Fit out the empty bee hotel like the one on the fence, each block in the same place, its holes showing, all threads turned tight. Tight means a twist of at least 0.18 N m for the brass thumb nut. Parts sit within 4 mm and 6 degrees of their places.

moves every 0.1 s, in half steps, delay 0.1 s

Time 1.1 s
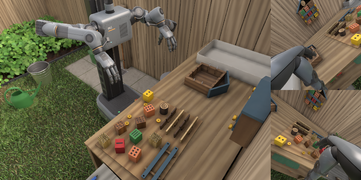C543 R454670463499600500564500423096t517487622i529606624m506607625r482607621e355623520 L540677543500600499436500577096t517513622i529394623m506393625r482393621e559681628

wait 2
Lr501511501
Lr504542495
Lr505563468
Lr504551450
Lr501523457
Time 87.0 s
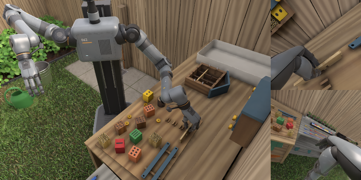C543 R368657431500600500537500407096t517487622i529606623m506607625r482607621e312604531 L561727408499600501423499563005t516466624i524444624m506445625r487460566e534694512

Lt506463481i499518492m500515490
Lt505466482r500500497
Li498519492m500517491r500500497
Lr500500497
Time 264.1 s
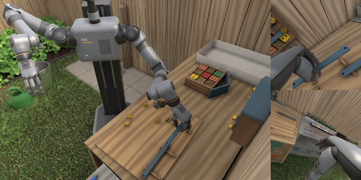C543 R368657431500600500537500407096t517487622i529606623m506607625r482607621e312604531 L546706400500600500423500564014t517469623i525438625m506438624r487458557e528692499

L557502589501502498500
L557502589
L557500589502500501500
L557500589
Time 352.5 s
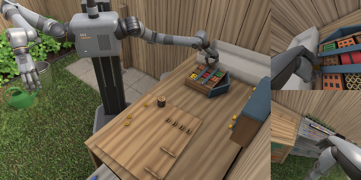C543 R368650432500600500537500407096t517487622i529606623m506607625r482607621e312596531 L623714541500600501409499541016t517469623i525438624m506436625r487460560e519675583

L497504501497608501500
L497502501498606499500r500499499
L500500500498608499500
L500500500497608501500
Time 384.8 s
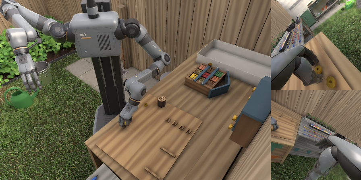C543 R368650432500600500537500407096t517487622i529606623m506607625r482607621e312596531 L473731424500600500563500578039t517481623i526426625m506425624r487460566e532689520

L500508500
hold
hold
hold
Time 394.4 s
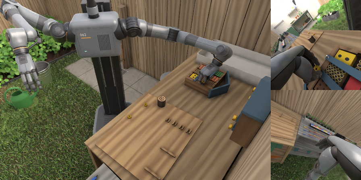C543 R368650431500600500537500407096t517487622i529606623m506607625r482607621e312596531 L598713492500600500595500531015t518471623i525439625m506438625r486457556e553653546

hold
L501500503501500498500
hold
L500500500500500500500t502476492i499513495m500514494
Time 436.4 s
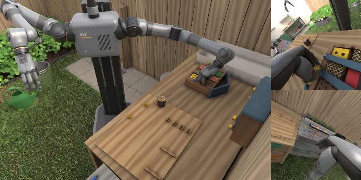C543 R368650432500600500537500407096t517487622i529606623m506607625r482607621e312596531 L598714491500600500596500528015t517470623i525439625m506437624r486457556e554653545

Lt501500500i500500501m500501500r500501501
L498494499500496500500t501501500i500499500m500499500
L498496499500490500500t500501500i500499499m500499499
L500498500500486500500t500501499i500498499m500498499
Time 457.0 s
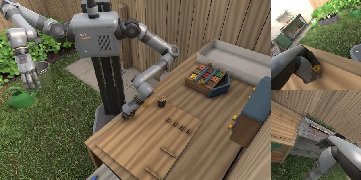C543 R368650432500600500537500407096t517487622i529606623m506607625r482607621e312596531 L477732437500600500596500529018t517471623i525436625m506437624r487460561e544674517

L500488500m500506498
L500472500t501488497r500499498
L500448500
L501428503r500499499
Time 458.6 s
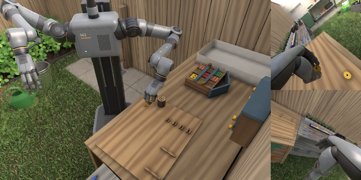C543 R368650432500600500537500407096t517487622i529606623m506607625r482607621e312596531 L515704444499600500560500580017t517471623i525437625m506437624r486458556e551657550

L580500524501462498500
L579500526500464500500
L576502531500464500500
L576502535501462498500
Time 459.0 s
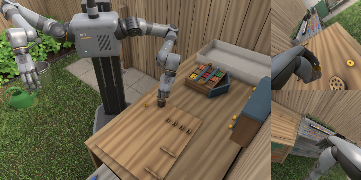C543 R368650432500600500537500407096t517487622i529606623m506607625r482607621e312596531 L532704450499600500535500594017t517471623i525437625m506437624r486458556e546659562

L573500538501462498500
L572500540501462498500
L569500545501464498500
L567500549500464500500
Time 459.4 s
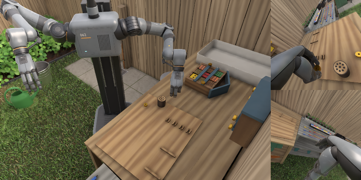C543 R368650432500600500537500407096t517487622i529606623m506607625r482607621e312596531 L548704459500600500507500600017t517471623i525437625m506437624r486458556e539661572

L565500552500462500500
L562500555501462498500
L562500558501464498500e457520534
L558500557500464500500e451536524
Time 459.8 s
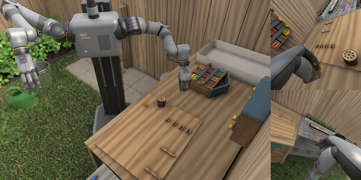C543 R368650432500600500537500407096t517487622i529606623m506607625r482607621e312596531 L562704471500600500479500598017t517471623i525437625m506437624r486458556e531664581

L556500561500462500500e452532522
L556498561501462498500e452536513
L556500561501464498500e456536506
L556500561502464501500
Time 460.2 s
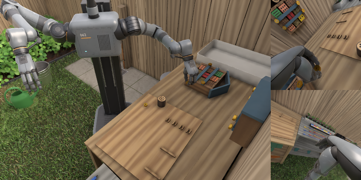C543 R368650432500600500537500407096t517487622i529606623m506607625r482607621e312596531 L574704485500600500452500588017t517471623i525437625m506437624r486458556e520672584

L554504560502464501500
L552508556501466498500
L540516544501472498500
L526522527500478500500
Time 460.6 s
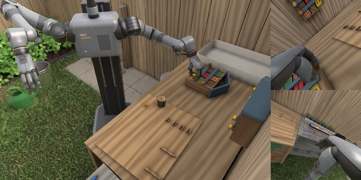C543 R368650432500600500537500407096t517487622i529606623m506607625r482607621e312596531 L586705498500600500431500573017t517471623i525437625m506437624r486458556e515673586

L513520514500486500500
hold
hold
L498500499
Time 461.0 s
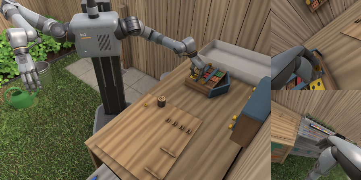C543 R368650432500600500537500407096t517487622i529606623m506607625r482607621e312596531 L588709501500600500425500567017t517471623i525437625m506437624r486458556e514675586

hold
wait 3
L498500499
L498504499
L497508501
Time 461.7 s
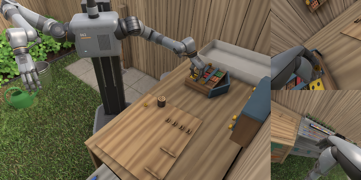C543 R368650432500600500537500407096t517487622i529606623m506607625r482607621e312596531 L588709501500600500426500567017t517471623i525437625m506437624r486458556e514675585

L499510502
L500508500
L500508500
L500510500
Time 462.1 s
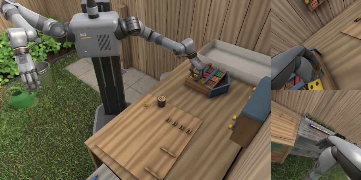C543 R368650432500600500537500407096t517487622i529606623m506607625r482607621e312596531 L588711501500600500426500567017t517471623i525437625m506437624r486458556e513675585

L500510500
L500506500
L500504500
hold
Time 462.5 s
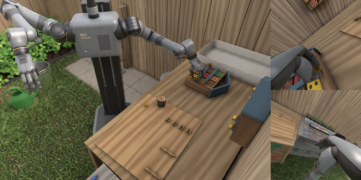C543 R368650432500600500537500407096t517487622i529606623m506607625r482607621e312596531 L588713501500600500426500567017t517471623i525437625m506437624r486458556e513676585

hold
hold
L498502499500510500500t502479493i499512496m500509496
L498502499500526500500t503476492i499514495m500511496
L498502499500556500500t503476492
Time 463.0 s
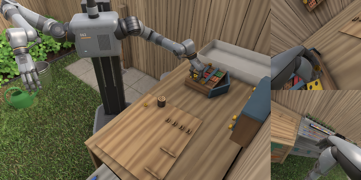C543 R368650432500600500537500407096t517487622i529606623m506607625r482607621e312596531 L588713501500600500429500571017t516471623i525437625m506438624r486458556e513675586

L497502501500584500500e537462506
L497502501500596500500e543480487
L497502501499600502500
L496502503499600502500
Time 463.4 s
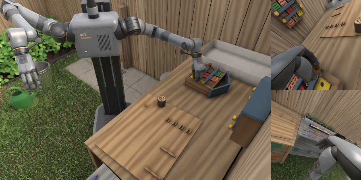C543 R368650432500600500537500407096t517487622i529606623m506607625r482607621e312596531 L588713501501600501491499600016t516470623i525437624m506438624r486458556e523668585

L498500504499600502500
L498500504499600502500
L498500504500598500500
L498500504500598500500e562468438
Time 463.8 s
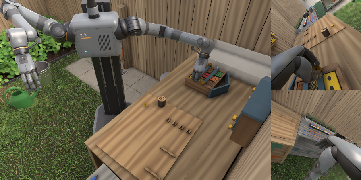C543 R368650432500600500537500407096t517487622i529606623m506607625r482607621e312596531 L588713501500600500561500579016t516471623i525438624m506438624r486458556e537663573

L500500504500598500500
L500500504500598500500e556444437
L500500504500592500500e549426445
L499500506502558501500
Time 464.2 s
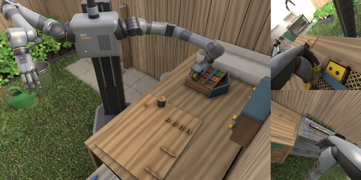C543 R368650431500600500537500407096t517487622i529606623m506607625r482607621e312596531 L588713501500600499598500520016t516471623i525438624m506438624r486458556e549652560

hold
hold
L497500505501500498500
hold
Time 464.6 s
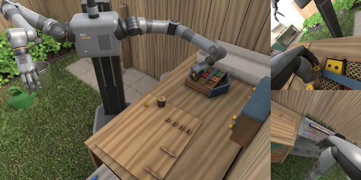C543 R368650431500600500537500407096t517487622i529606623m506607625r482607621e312596531 L588713501500600499599500511016t516471623i525438624m506438624r486458556e550650558

hold
L499498502500500500500
hold
hold
hold
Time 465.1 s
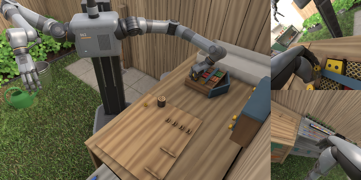C543 R368650431500600500537500407096t517487622i529606623m506607625r482607621e312596531 L588713501499600499599501510016t516471623i525438624m506438624r486458556e550650558

L498498504501498498500t503479493i499511497m500509496
L499498506503494499500t501491498i500505499m500504499
L497500505503486499500t500501500i500499500m500499500
L498500504503474499500t500501500
L498500504501444498500t500501500i500498500m500498500
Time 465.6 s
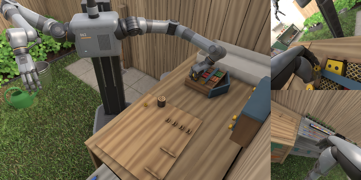C543 R368650431500600500537500407096t517487622i529606623m506607625r482607621e312596531 L588713501500600500599500517020t516473624i525437625m506437625r486458556e550651560

L496502503501412498500t501501500i500498500m500498500e466514566
L497502501502398501500t501503500i500495500m500495500r500500501
L499500497500396500500t501505500i501494500m500492500r500501505e442536571
R498500499 L499500493500396500500t500504500m500493500e425562565
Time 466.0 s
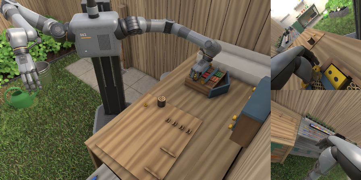C543 R368650432500600500537500407096t517487622i529606623m506607625r482607621e312596531 L587713501500600501570500572026t517475624i525433625m506433625r486458557e540655575

L499500493500396500500t500502500i500497500m500497500r500501505e416574553
L500500496501396498500r500501505e416564544
L502498496501396498500i500499500r500501505e416562531
L502498496499396497500e421562513
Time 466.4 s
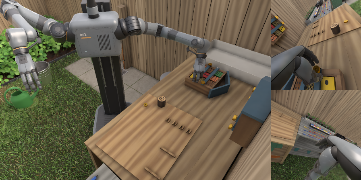C543 R368650432500600500537500407096t517487622i529606623m506607625r482607621e312596531 L587713501500600501500499600033t517478624i526429625m506428625r487459564e523669584

L503498495499396497500e430560500
L503498495500396500500
L505498496500398500500e455564465
L504498497501396498500
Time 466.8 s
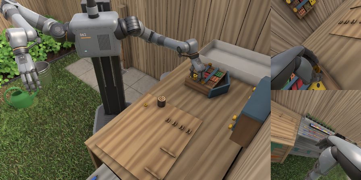C543 R367650432500600500537500407096t517487622i529606623m506607625r482607621e312596531 L588713500499600500438499578034t517478624i526429625m506428625r487460566e513679583

L504498497501396498500
L504498500501396498500
L504498500503394499500
L504498500503396499500
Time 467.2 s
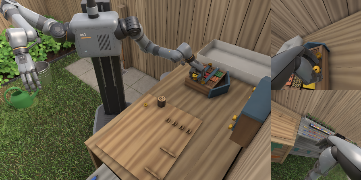C543 R367650432500600500537500407096t517487622i529606623m506607625r482607621e312596531 L588713500499600499400499504034t517478624i526429625m506428625r487460566e509695564

L503498499503402499500
L501498498503438499500
hold
R501500503
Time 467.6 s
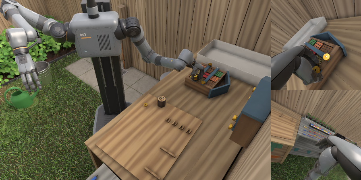C543 R368650431500600500537500407096t517487622i529606623m506607625r482607621e312596531 L588713500500600499413499451034t517478624i526429625m506428625r487460566e511699550

hold
hold
hold
hold
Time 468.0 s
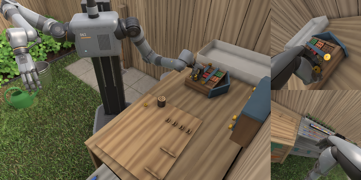C543 R368650432500600500537500407096t517487622i529606623m506607625r482607621e312596531 L588713500500600500414500450034t517478624i526429625m506428625r487460566e511699549

L502500501
L502500501
hold
hold
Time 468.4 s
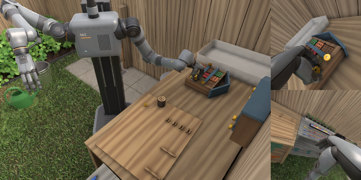C543 R368650432500600500537500407096t517487622i529606623m506607625r482607621e312596531 L589713500500600500414500450034t517478624i526429625m506428625r487460566e511699549

L496502503t500494500i500505500m500505500
L494502503
L494502503t500495500i500505500m500505500
Lt500496500i500505500m500505500
Lt500496500i500505500m500505500
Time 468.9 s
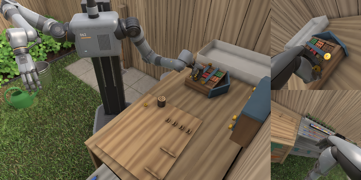C543 R368650432500600500537500407096t517487622i529606623m506607625r482607621e312596531 L588713501500600500413500450023t517473624i525434625m506433625r487460566e510700550

L500500500500504500500t500495500i500505500m500506500
L500500500500512500500t500501500i499505500m500500499e502494517
L498500499500524500500t501490497i500504498m500505497r500500499
L498502499500556500500t502480494i499508497m500509496r500500497
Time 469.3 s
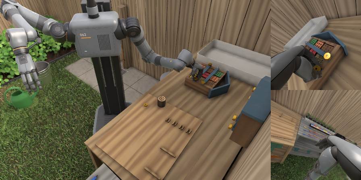C543 R368650432500600500537500407096t517487622i529606623m506607625r482607621e312596531 L588713501500600500411500455019t517472624i525438625m506436625r487460566e510699554

L498502499500586500500t502473490i499512495m500513495e483468588
L497500501498600499500t502477492i499510497m500511496r500500497
L498500499497602501500t502475491i499512496m500512495r500500497
L498500499497604501500m500513495
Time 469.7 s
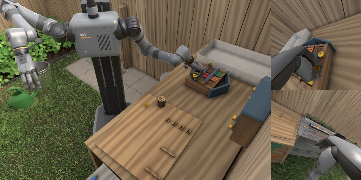C543 R368650432500600500537500407096t517487622i529606623m506607625r482607621e312596531 L587713500500600501400500507015t517469623i525438624m506436624r487460563e508693568

L498502499498604499500r500500497
L498502499498604499500i499511496
R498500499 L498502499497602501500r500499497
L498502499497602501500
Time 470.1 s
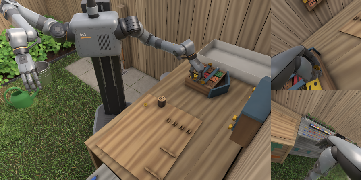C543 R368650432500600500537500407096t517487622i529606623m506607625r482607621e312596531 L587713501500600501441500581015t517469623i525439624m506437624r487460559e515675584

L498500499499602502500
L498500499499602502500m500512495r500499499e568470470
L499500497497604501500
L501500498497604501500
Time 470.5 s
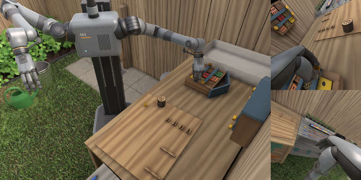C543 R368650432500600500537500407096t517487622i529606623m506607625r482607621e312596531 L587713501500600501512499599015t517470624i525439624m506437624r487458557e529667580

L501498498500606500500
L501498498500604500500
L501498498500604500500e564464430
L501498498500604500500e566432435
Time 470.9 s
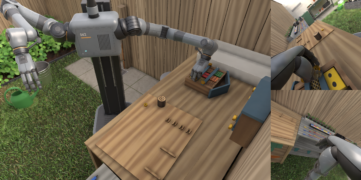C543 R368650432500600500537500407096t517487622i529606623m506607625r482607621e312596531 L588713501501600499578500562015t517470624i525439624m506437624r487458557e543661567

L501498498502596501500e559416439
L501498498502560501500
hold
R500500500 L498496499500504500500
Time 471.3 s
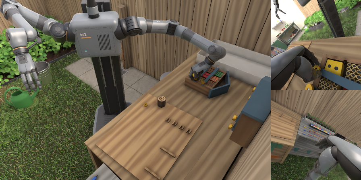C543 R368650432500600500537500407096t517487622i529606623m506607625r482607621e312596532 L588713501500600500599500512015t518470624i525439624m506437624r487458557e550650559

hold
L498498499t500481493i499508497m500509496r500499499
Lt500493498i500503499m500503499r500500499
L498496499500496500500t500501500i500499500m500499500r500501500
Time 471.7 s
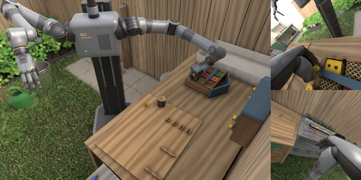C543 R368650432500600500537500407096t517487622i529606623m506607625r482607621e312596531 L588713501500600500599500511015t518470624i525439624m506437624r486458557e550650559

L498496499500488500500t500501500i500499500m500499500r500501501
L498498499502476501500t500501500i500498500m500498500e495498513
L496500498502444501500t500501500i500498500m500498500
L496500498500414500500t500505500i501494500m500495500r500500501
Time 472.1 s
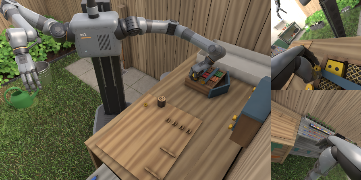C543 R368650432500600500537500407096t517487622i529606623m506607625r482607621e312596531 L588713501500600500597500525021t517473624i525437624m506435625r487458557e549651562

L497500501500400500500t500506499i501493500m500494500r500501505
L497500501502398501500t500506499r500502506e440532575
L499500497500396500500t500502500i500497500r500501506e427558566
L500502496500396500500r500500504e418572554
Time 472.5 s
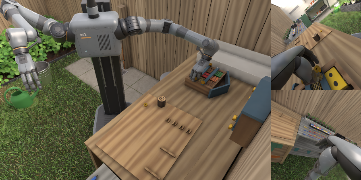C543 R368650432500600500537500407096t517487622i529606623m506607625r482607621e312596531 L588713501500600501555500584034t517479623i526430624m506429625r487460563e536659578

L500502496500396500500t500498500r500500503e416564544
L500500496501398498500e415566528
L501500498501398498500e423562514
L502502496500396500500
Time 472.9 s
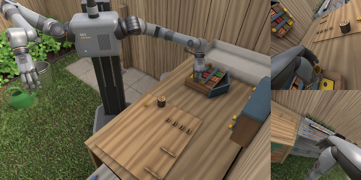C543 R368650432500600500537500407096t517487622i529606623m506607625r482607621e312596531 L588713500500600500480499598033t517478623i526429624m506428625r487460566e519673584

L502502496500398500500e444556486
L502500496503398499500
L502500496503396499500
L504500497503396499500
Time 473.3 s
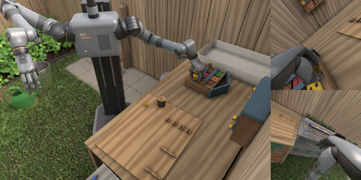C543 R368650432500600500537500407096t517487622i529606623m506607625r482607621e312596531 L588713500499600500418500557033t517478623i526429624m506428625r487460566e509685578

L503502499503396499500
L503502499503398499500
L504500500503398499500
L503500499504404502500
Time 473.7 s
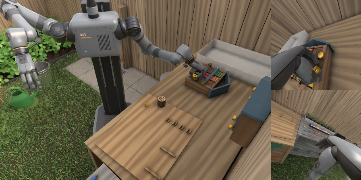C543 R368650432500600500537500407096t517487622i529606623m506607625r482607621e312596531 L589713500500600499401500484033t517478623i526429624m506428625r487460566e510697559

L501500498504440502500
L498500499504476500500
L499500502
hold
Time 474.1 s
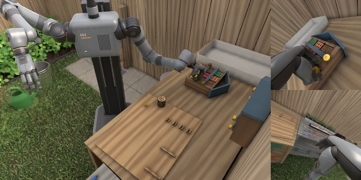C543 R368650431500600500537500407096t517487622i529606623m506607625r482607621e312596531 L588713500500600500414500449033t517478623i526429624m506428625r487460566e512699550

L500500500500502500500
hold
L497500501t500496500i500504500m500505500
L494502503
